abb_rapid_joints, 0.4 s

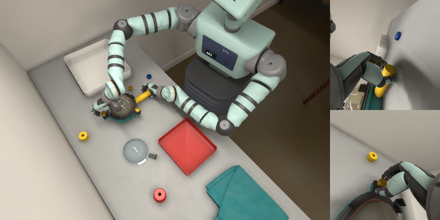R joints 91 54 -84 81 84 -90 120, 656 -256 87, 0 2 -100, 77 -63 -2, 33, tips 13 17 105, 17 62 105, 3 62 105. L joints 72 16 -77 95 43 -34 12, 406 -215 21, 36 -38 -85, 17 92 -34, 25, tips 15 -19 104, 20 -56 105, 6 -57 105. Torso joints 195. Base. Camera 809 274 979, -36 -32 -88, -67 74 1
T_ROB_R: MoveAbsJ [91.3,54.4,-84.0,80.5,84.2,-90.1,120.1], vmax, fine, tool0;
T_ROB_R: g_MoveTo 32.7;
T_ROB_R: Set_thumb [13.0,16.8,104.7];
T_ROB_R: Set_index [17.4,62.0,105.4];
T_ROB_R: Set_middle [3.1,62.1,105.3];
T_ROB_L: MoveAbsJ [71.9,15.9,-76.6,94.9,43.1,-34.0,12.5], vmax, fine, tool0;
T_ROB_L: g_MoveTo 25.4;
T_ROB_L: Set_thumb [14.6,-18.7,104.3];
T_ROB_L: Set_index [19.9,-56.3,105.3];
T_ROB_L: Set_middle [5.8,-57.1,105.1];
Set_torso [195.1];
Set_base [0.0,0.0,0.0];

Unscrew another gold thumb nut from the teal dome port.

T_ROB_R: MoveAbsJ [96.9,41.2,-90.4,60.9,105.4,-113.2,154.5], vmax, fine, tool0;
T_ROB_R: g_MoveTo 33.2;
T_ROB_R: Set_thumb [13.1,16.6,104.7];
T_ROB_R: Set_index [17.3,62.2,105.3];
T_ROB_R: Set_middle [3.1,62.7,105.3];
T_ROB_L: MoveAbsJ [71.9,15.8,-76.7,94.9,43.1,-33.8,12.4], vmax, fine, tool0;
T_ROB_L: g_MoveTo 10.5;
T_ROB_L: Set_thumb [22.4,-71.8,66.3];
T_ROB_L: Set_index [14.8,-20.4,83.3];
T_ROB_L: Set_middle [4.3,-35.3,94.2];
